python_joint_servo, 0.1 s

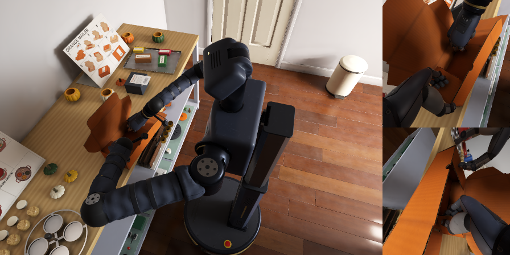R joints 49 40 -76 105 25 -46 0, 554 -98 881, 49 -20 -85, 40 91 1, 0, tips 15 42 123, 21 55 127, 4 52 123, -12 48 121, -27 48 109. L joints 92 39 -115 113 48 -48 56, 505 93 938, 2 11 -99, -81 59 5, 51, tips 15 -13 125, 21 -80 126, 4 -79 125, -12 -81 122, -28 -83 109. Torso joints 758. Base. Camera -7 539 1951, 20 -55 -81, -95 -30 -3
right.servo_j([0.860, 0.705, -1.325, 1.835, 0.442, -0.804, -0.004])
right.gripper.move(0.000)
right.move_thumb(0.015, 0.042, 0.123)
right.move_index(0.021, 0.055, 0.127)
right.move_middle(0.004, 0.052, 0.123)
right.move_ring(-0.012, 0.048, 0.121)
right.move_little(-0.027, 0.048, 0.109)
left.servo_j([1.597, 0.678, -2.003, 1.971, 0.829, -0.838, 0.982])
left.gripper.move(0.051)
left.move_thumb(0.015, -0.013, 0.125)
left.move_index(0.021, -0.080, 0.126)
left.move_middle(0.004, -0.079, 0.125)
left.move_ring(-0.012, -0.081, 0.122)
left.move_little(-0.028, -0.083, 0.109)
torso.move(0.758)
base.move(0.000, 0.000, 0.000)

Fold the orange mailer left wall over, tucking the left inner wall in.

right.servo_j([0.857, 0.696, -1.336, 1.804, 0.466, -0.794, -0.020])
right.move_thumb(0.021, 0.080, 0.101)
right.move_index(0.019, 0.028, 0.113)
right.move_middle(0.005, 0.043, 0.119)
right.move_ring(-0.012, 0.044, 0.119)
left.servo_j([1.683, 0.608, -2.078, 1.828, 1.142, -0.730, 0.637])
left.gripper.move(0.056)
left.move_thumb(0.015, -0.012, 0.125)
left.move_index(0.021, -0.083, 0.126)
left.move_middle(0.004, -0.083, 0.126)
left.move_ring(-0.012, -0.083, 0.122)
left.move_little(-0.027, -0.084, 0.110)
